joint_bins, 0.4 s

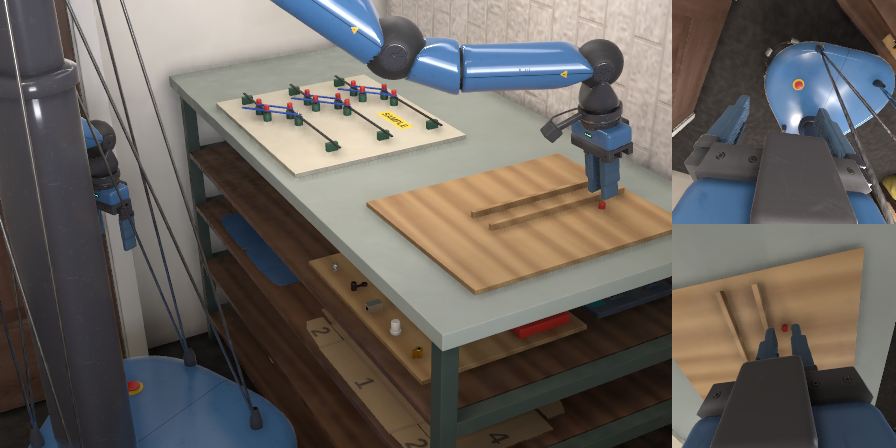R joints 53 45 46 4 -82 -27, 474 -710 829, 14 -7 -99, -43 -90 0, 22. L joints 0 -37 99 0 -61 0, 150 216 596, 0 0 -100, 0 -100 0, 94. Torso joints 651. Base. Camera -894 -1244 1508, 69 56 -46, 62 -79 -4

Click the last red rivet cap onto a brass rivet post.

128 131 114 128 140 127 50 128 128 128 128 128 128 255 128 128 128 128
